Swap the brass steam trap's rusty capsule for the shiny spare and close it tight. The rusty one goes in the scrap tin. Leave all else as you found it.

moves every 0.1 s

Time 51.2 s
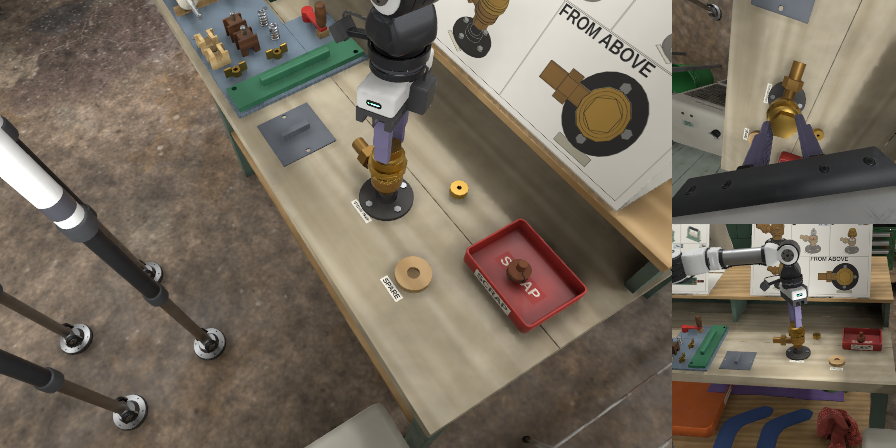C560 R509630354495599490549512587032e456578429

R497502494506500497500
R497502496510500495500
R498502498508500496500e502496492
hold
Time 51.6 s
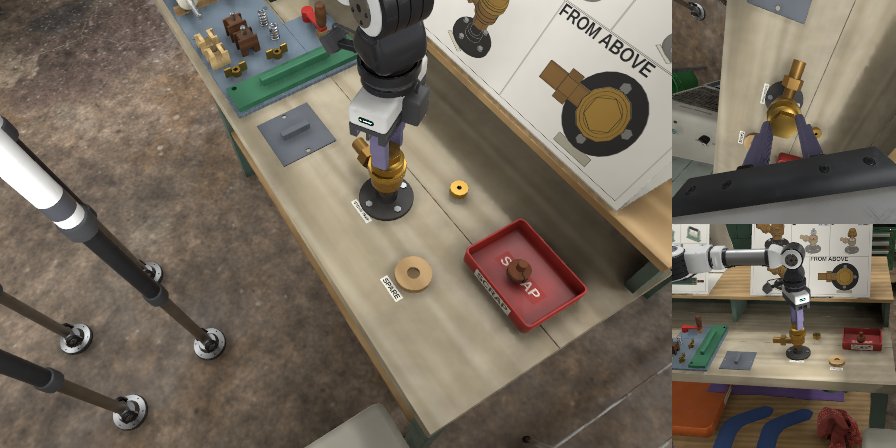C560 R509630353500600499549501587032e456575426

hold
hold
R499501500501522500500
R499501500501544500500
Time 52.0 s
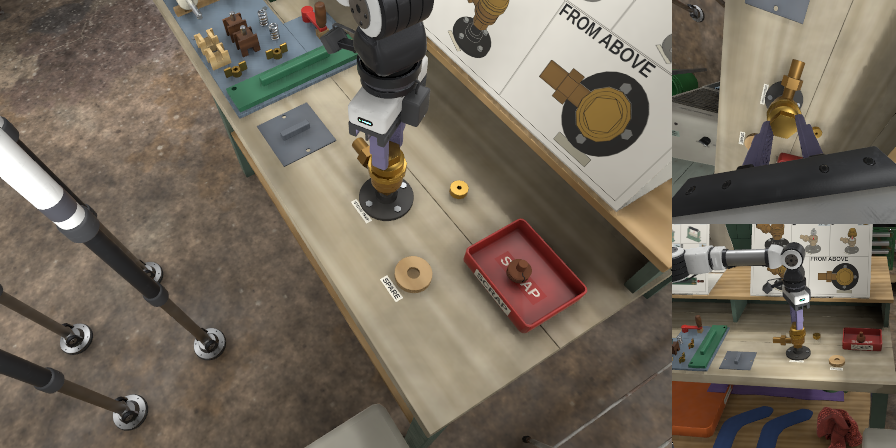C560 R509630353500600499557500582032e456576426

R499501500501556500500
R499501500501557500500
R499501500501557500500
R499501500501557499500
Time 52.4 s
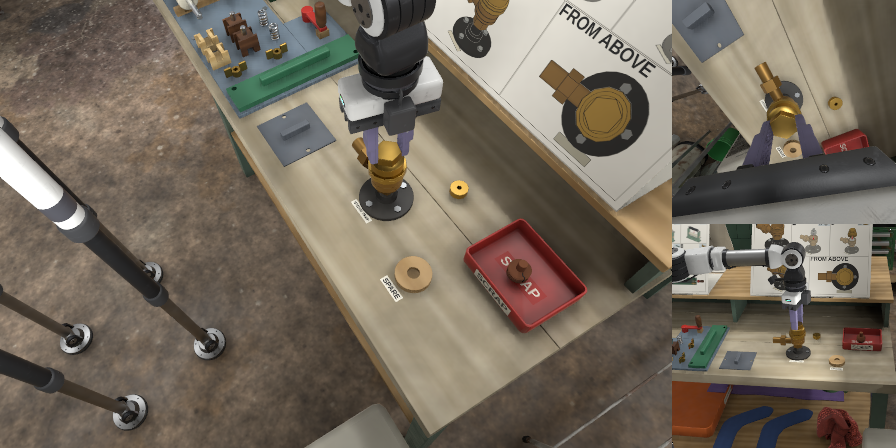C560 R509630353500600499598501519032e457576426

R499501500501557499500
R499501500501557499500
R499501500501557499500
R499501500501557499500
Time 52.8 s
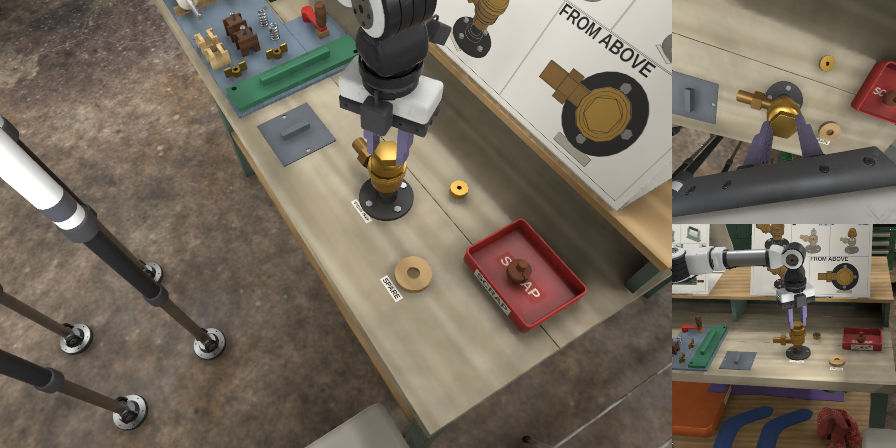C560 R509630353500600500588500452032e457576426

R499501500500557499500
R499501500500557500500
R499501500500557500500
R499501500500557500500
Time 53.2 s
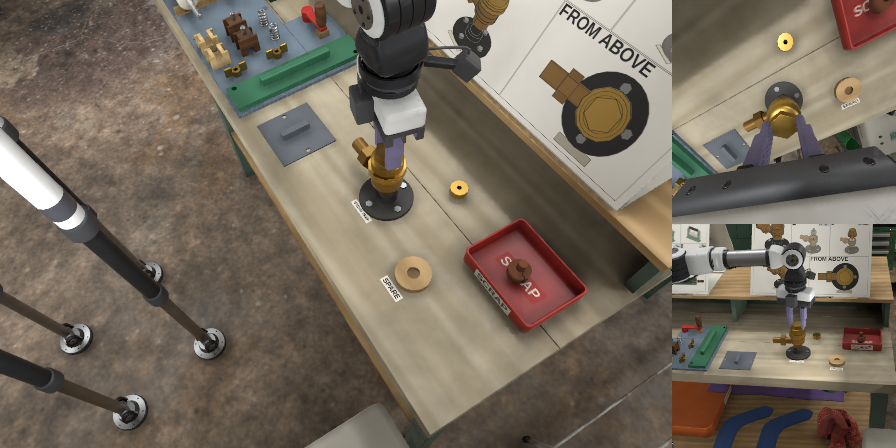C560 R509631353500600500518500402032e457577425

R499501500500557500500
R499501500500553499500
R499501500500535499500
R499502500500515500514
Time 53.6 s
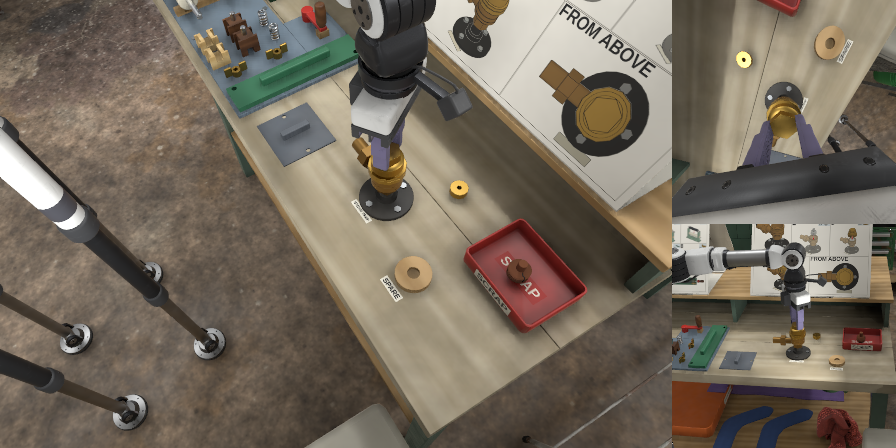C560 R509631353500600500455500411032e457577426

hold
hold
hold
R500500500500496500500
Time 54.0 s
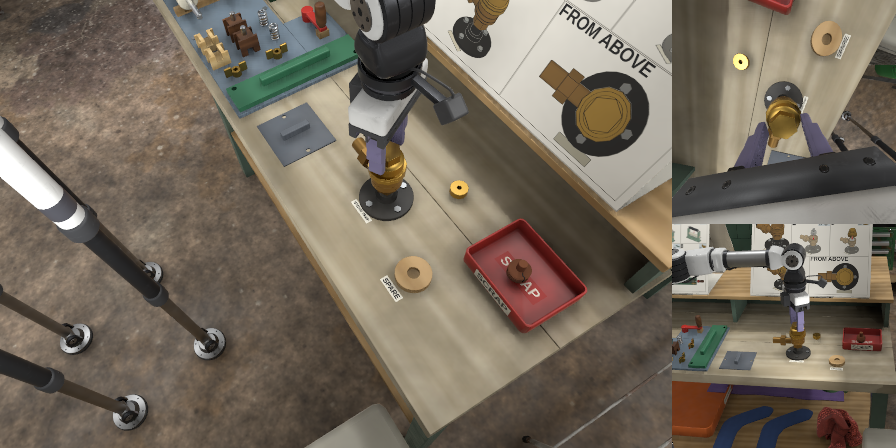C560 R509631353500600500450500414046e457577426

R500500500500478500500e499503502
R500500500500457500500
R500500500500445500500
R500500500500443500500
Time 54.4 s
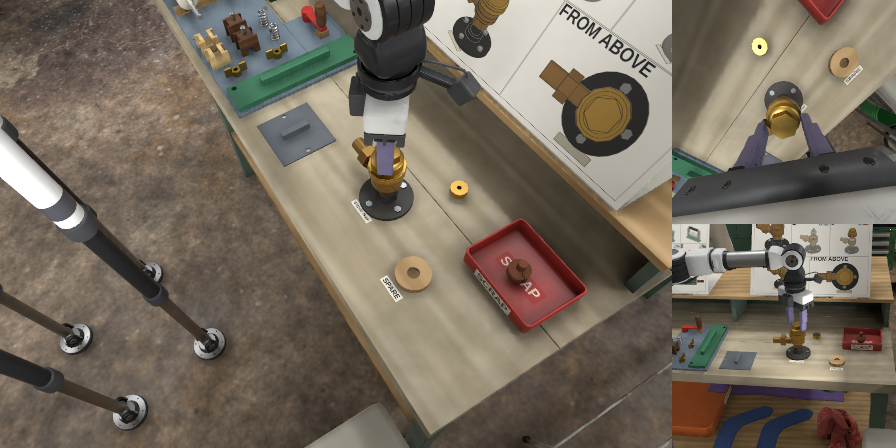C560 R509631353500600500497500400046e457577426

R500500500500443500500
R500500501500443500500
R500500500500443500500
R500500500500443500500e500502500
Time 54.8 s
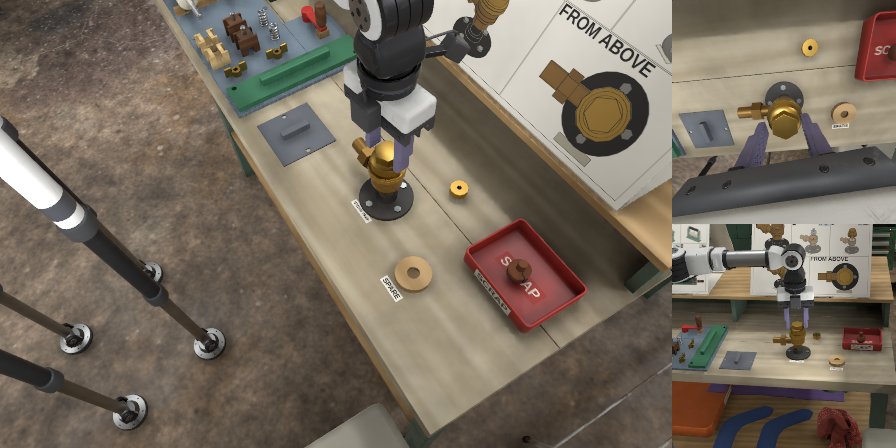C560 R509631353500600500569500428046e457576426

R500500500500443500500
R500500500499442500500
R500499500499442500500
R500499500500443500500
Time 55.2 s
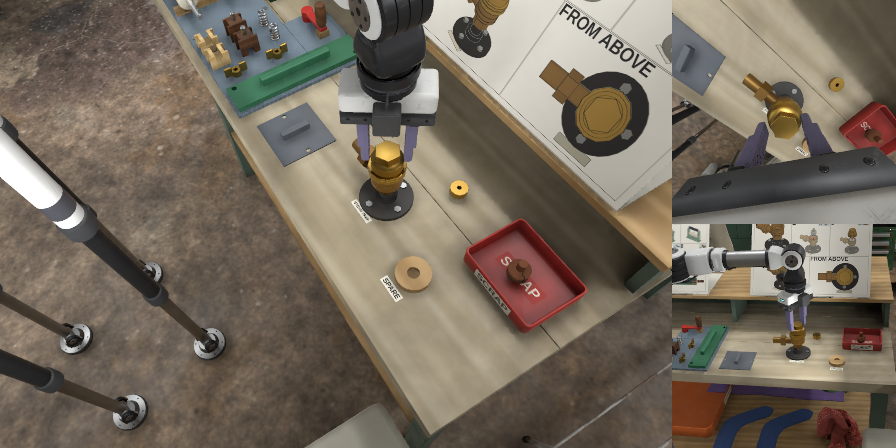C560 R509631353500600500600500491046e457577426

R500500500500443500500
R500500500500443500500
R500500500500443500500
R500500500500443500500
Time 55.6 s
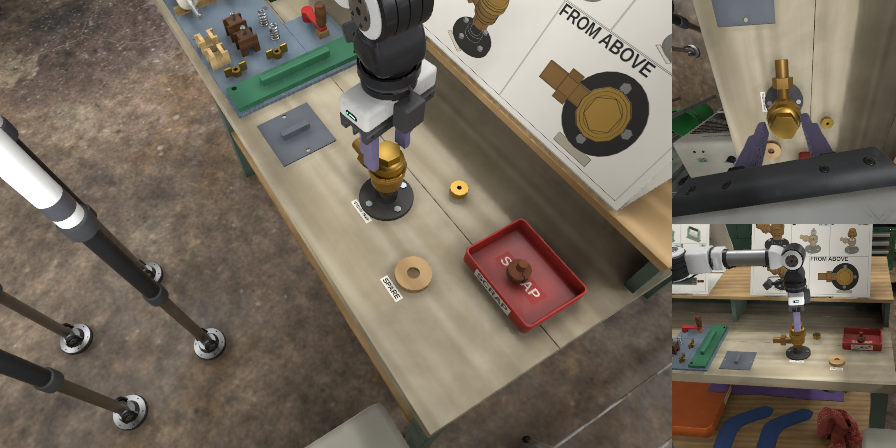C560 R509631353500600500569500572046e457576426

R499500500499442500500e500501501
R500500500499442500500
R500500500500443500500
R500500500500443500500
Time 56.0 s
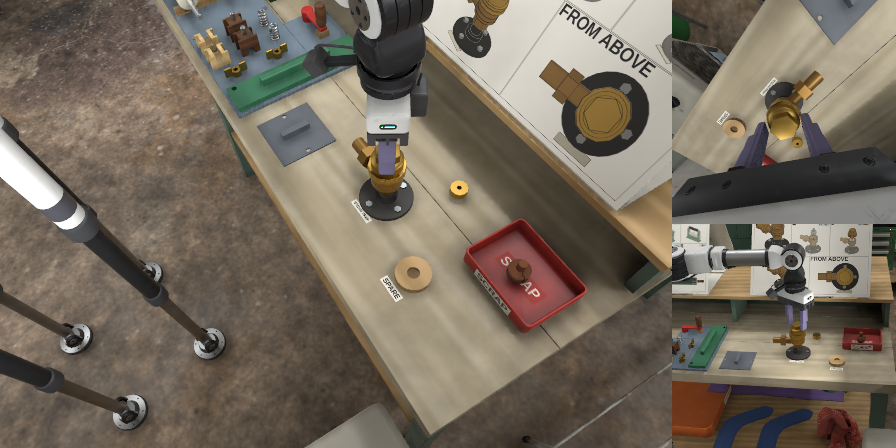C560 R509631353500600500496500600046e457575426

R500500500500443500500
R500500501500442500500
R500500500500443500500e500501500
R500500500499443500500
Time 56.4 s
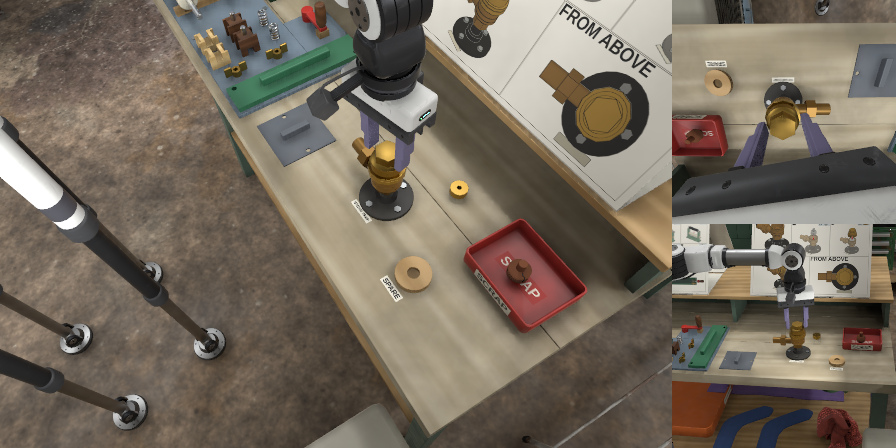C560 R509631353500600500432500573046e456574426

R500500500499443500500
R500500500500446500500
R500499500500465500500
R500499500500485500500
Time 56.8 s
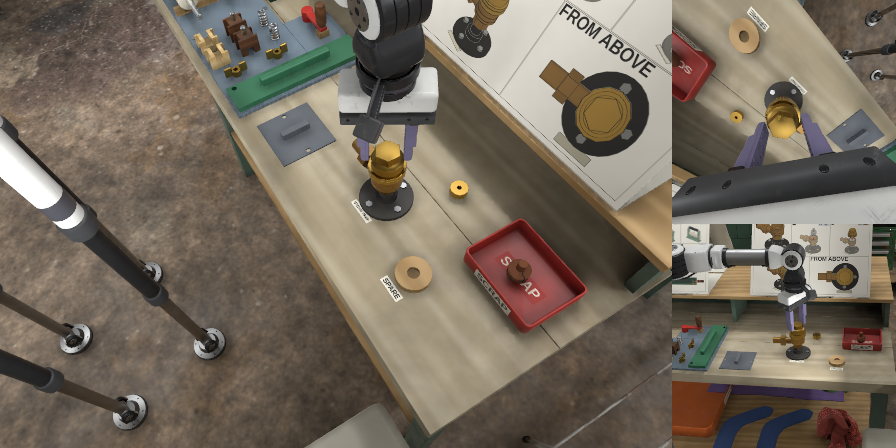C560 R509631353500600500400500506046e456574426

R500500500
hold
hold
R500500500500501501472
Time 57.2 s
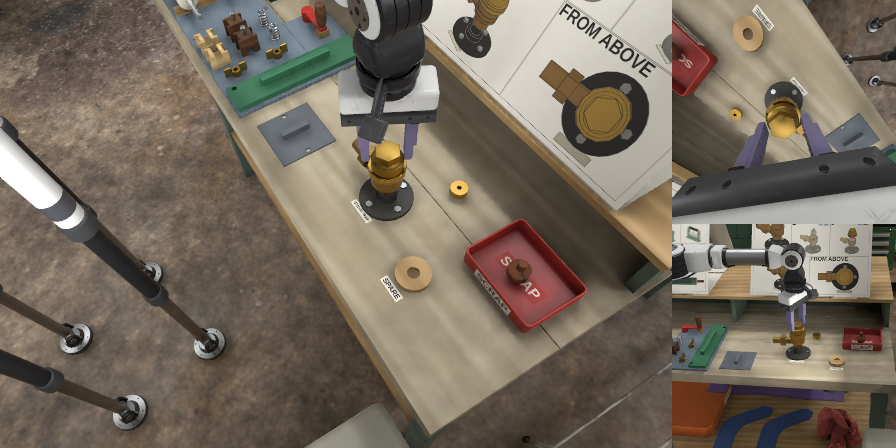C560 R509631353500600500400500500046e456574426

hold
R500500500500500500500
hold
hold
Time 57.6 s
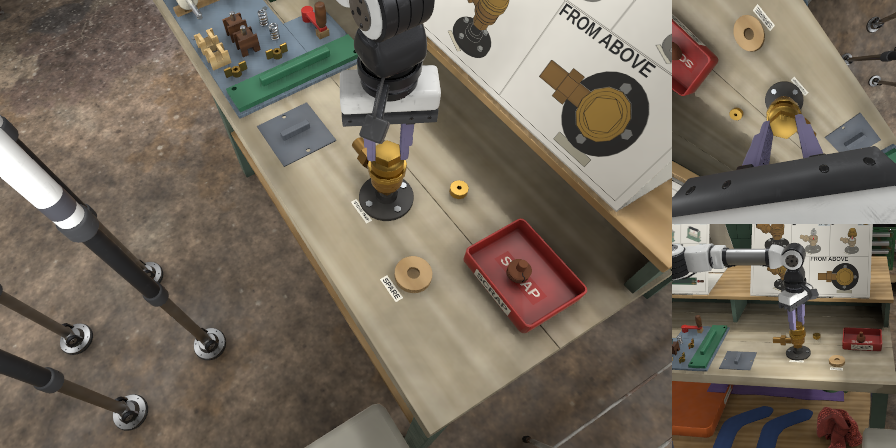C560 R509631353500600500400500500033e456574426

hold
hold
hold
R499500500500523500500
R499500500500545500500
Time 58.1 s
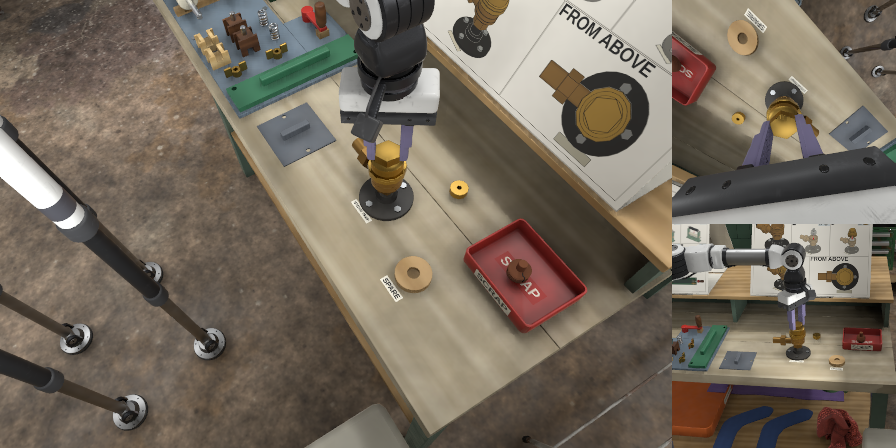C560 R509631353500600500402500520032e456574426

R499500500500557500500
R499500500500558500500
R498500500501558500500
R498500500501558500500
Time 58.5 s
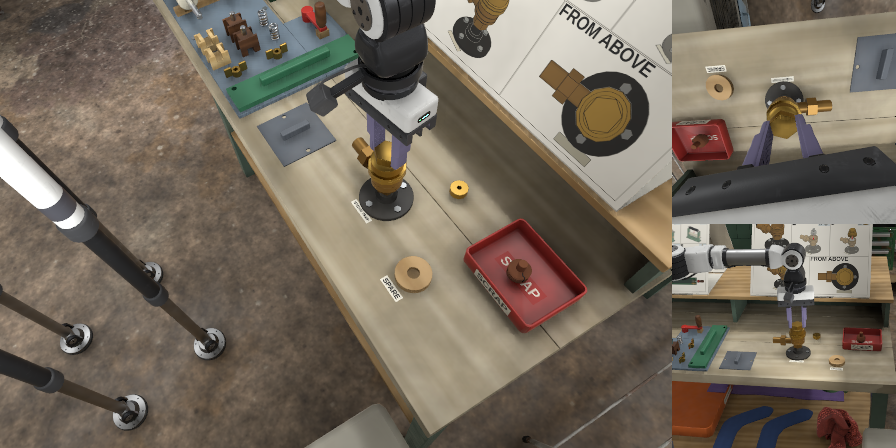C560 R509631353500600500445500584032e456575426

R498500500501558500500
R498500500500558500500
R498500500500558500500
R498500500501559500500e500504500
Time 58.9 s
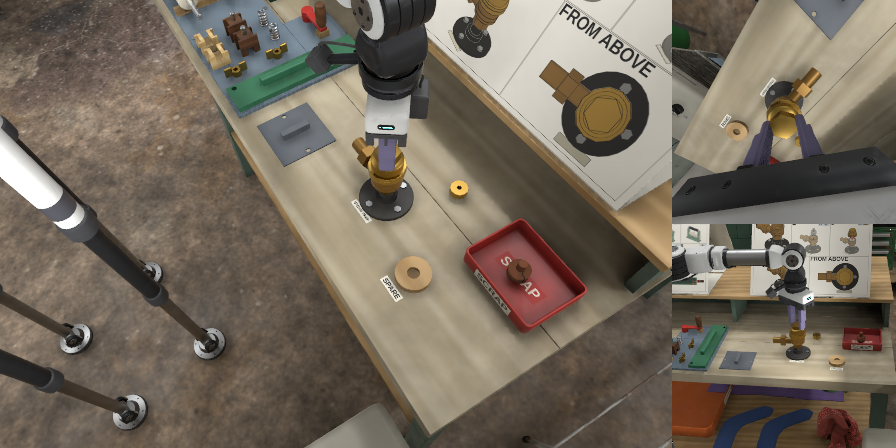C560 R509631353500600500512500599032e457575426

R498500500500559500500
R498500501500558500500
R498500501501558500500
R498500501501558500500
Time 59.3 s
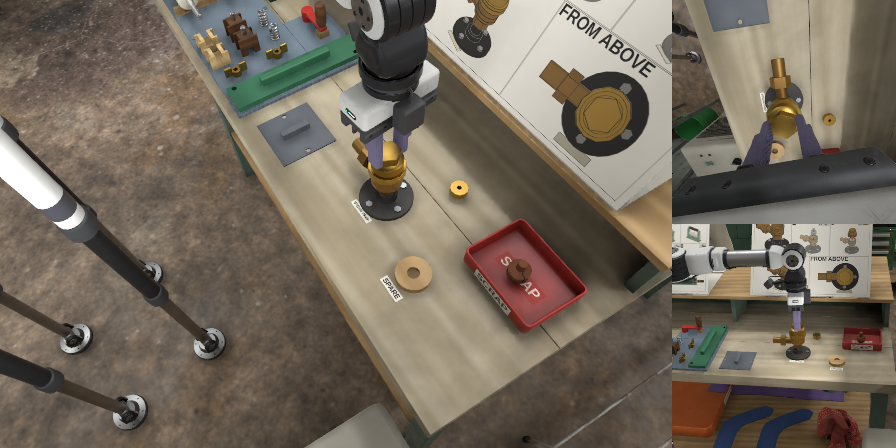C560 R509631353500600500580500560032e457576426

R498500501500558500500
R498500501500558499500
R499500501500559499500
R499500501501559499500
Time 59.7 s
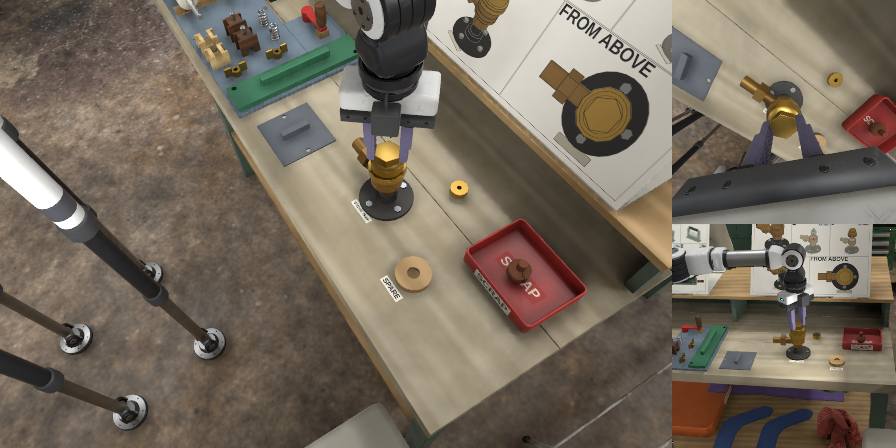C560 R509631353500600499599500483032e457577426

R499500501501558499500
R499500501501558499500
R499500501501558500500
R499500501501558499500e501504499
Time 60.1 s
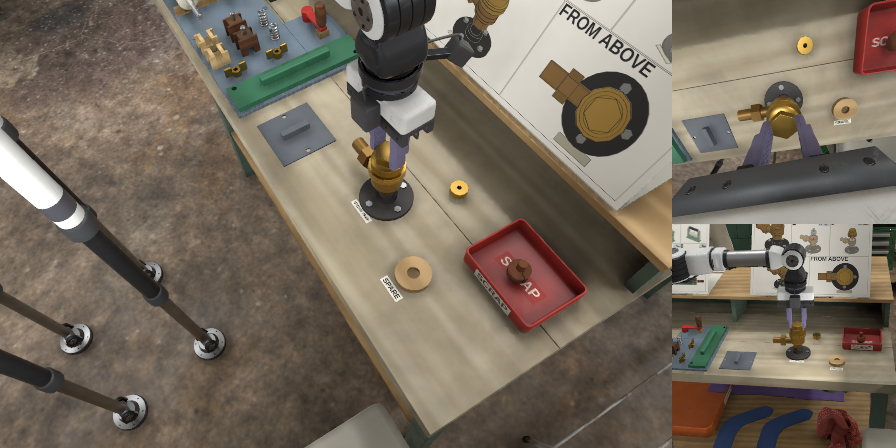C560 R509631353500600500547500412032e457577426

R499500501500558499500
R499500501500558500500
R499500501500558500500
R499500500500555500500
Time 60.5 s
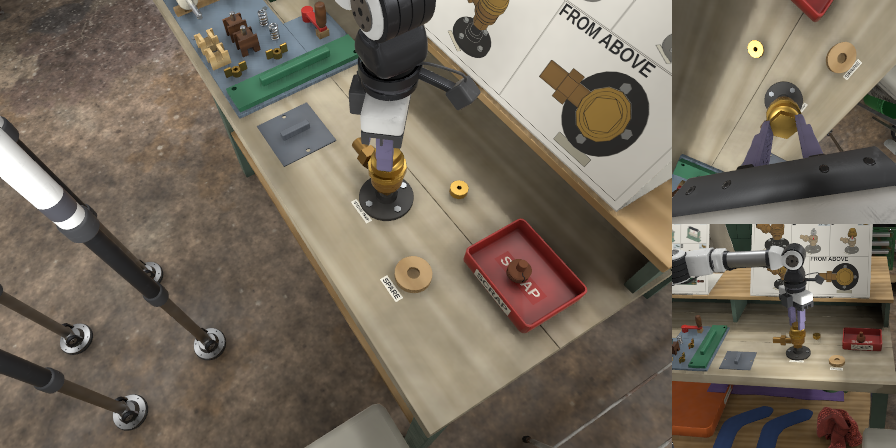C560 R509631353500600500479500402032e457578426

R499500500500536500500
R499500500500515500514
hold
hold
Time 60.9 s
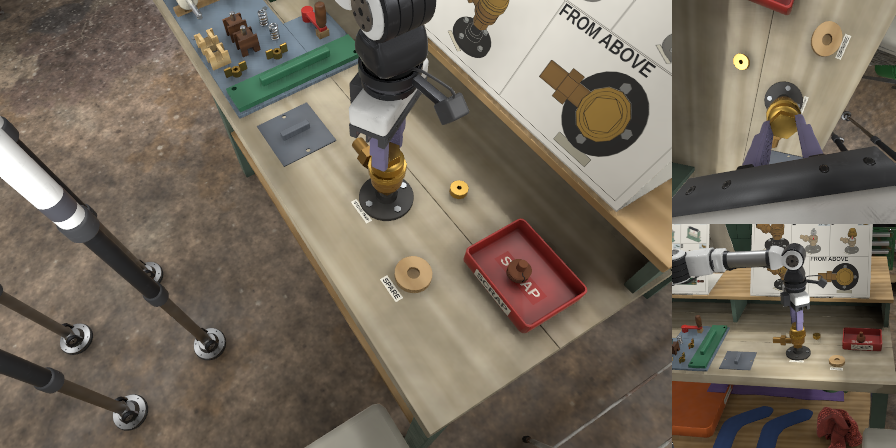C560 R509631353500600500450500413032e457578426

hold
hold
hold
R500500500500497500500
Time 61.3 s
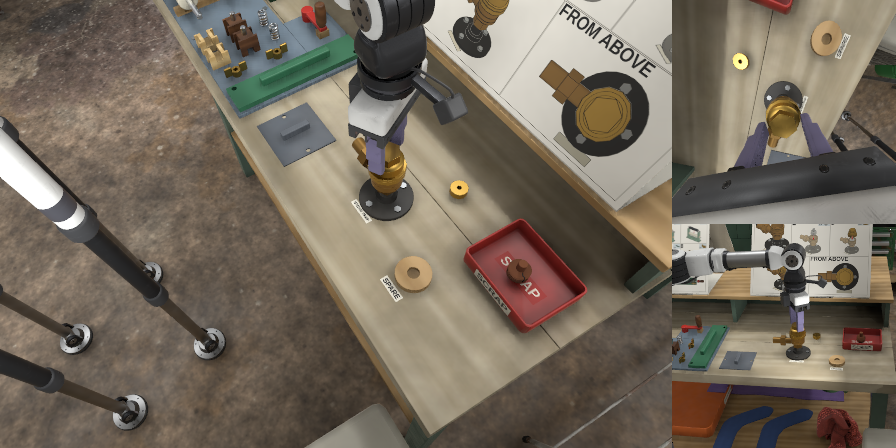C560 R509631353500600500450500413046e457578426

R500500500500478500500
R500500500500457500500
R500500500500445500500
R500500500500443500500
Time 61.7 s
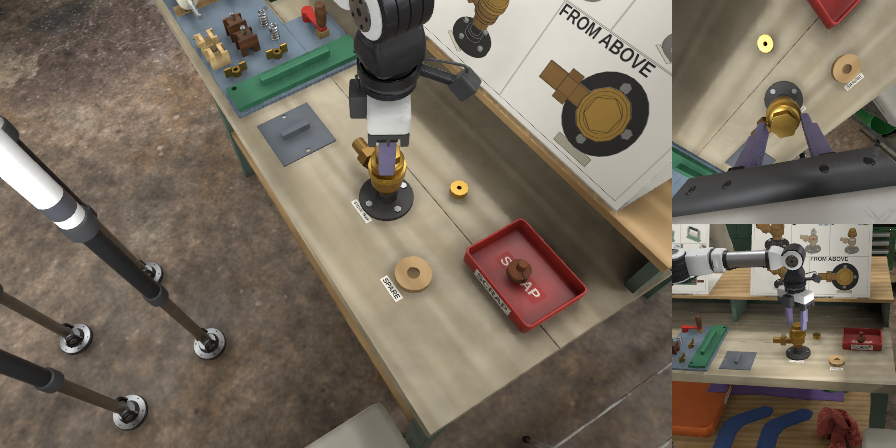C560 R509631353500600500507500400046e457577426

R500500500500443500500e500500500
R500500500500443500500
R500500500500443500500
R500499500500442500500
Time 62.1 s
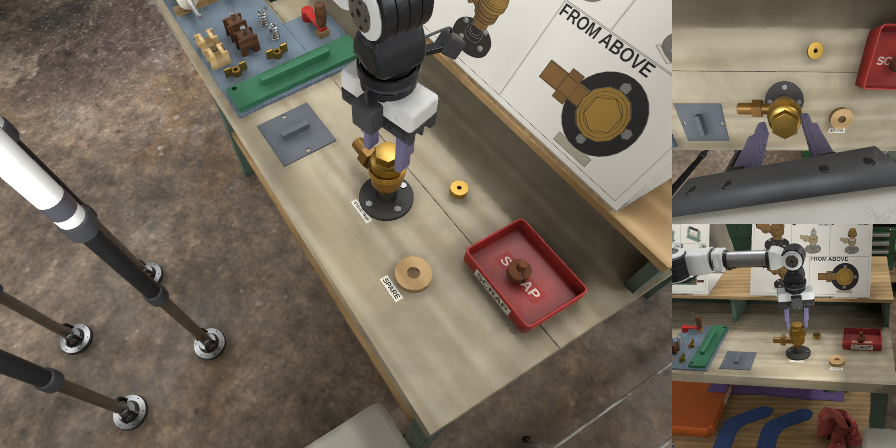C560 R509631353500600500576500435046e457577426

R500500500500442500500e500501500
R500500500499443500500
R500501500499443500500
R500500500500443500500
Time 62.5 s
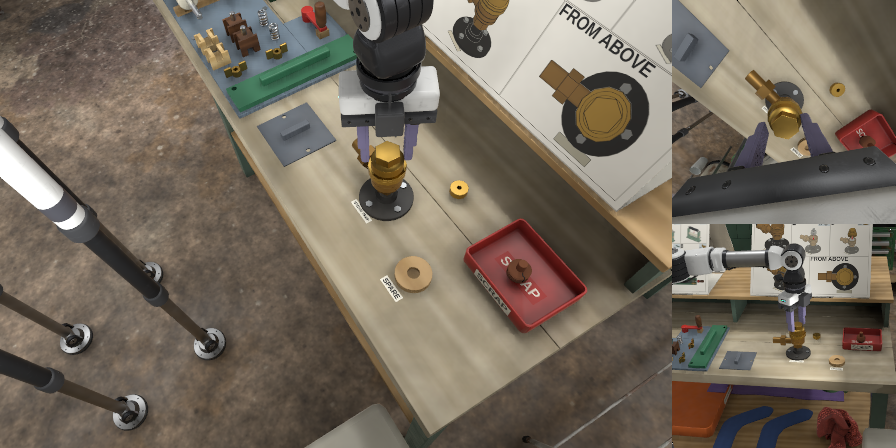C560 R509631353500600500599500510046e457577426

R500500500500443500500
R500500500500443500500
R500500500500442500500
R500500500500442500500e500501500
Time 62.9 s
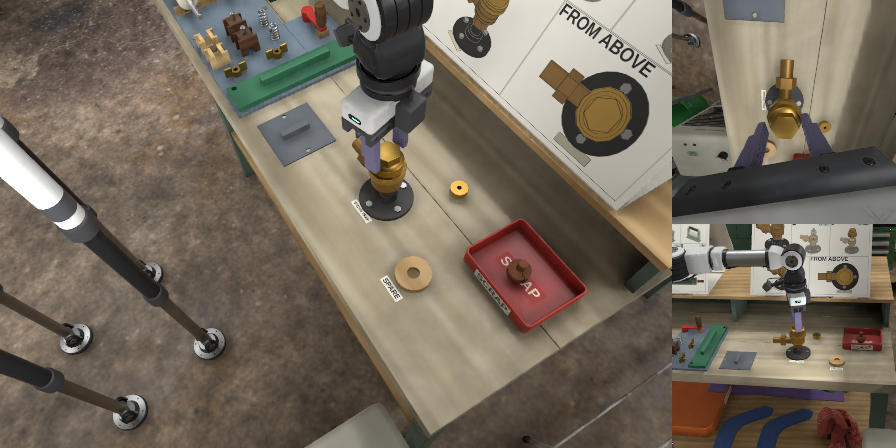C560 R509631353500600500569500572046e457576426

R500500500500443500500
R500500500500443500500
R500500500500443500500
R500500500499443500500
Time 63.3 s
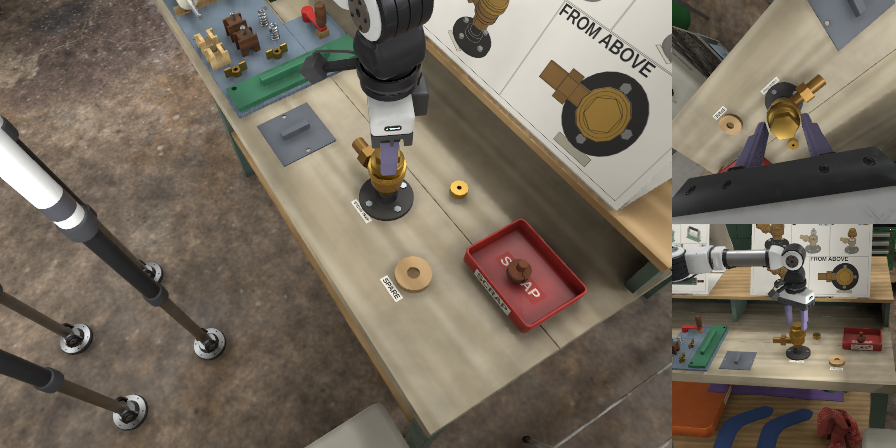C560 R509631353500600500486500599046e457576426

R500500500499443500500
R500500501500442500500
R500500500500442500500
R500500500500443500500e500501500
